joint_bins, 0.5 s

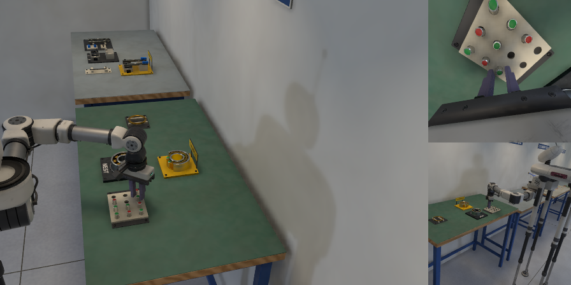R joints -95 90 90 120 90 90 105, 585 244 36, 0 0 -100, -77 64 0, 23. Torso joints 656. Base. Camera 445 -876 955, 29 80 -53, 95 -30 6

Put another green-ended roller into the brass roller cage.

127 132 121 128 121 132 128 20 128 128 128 128
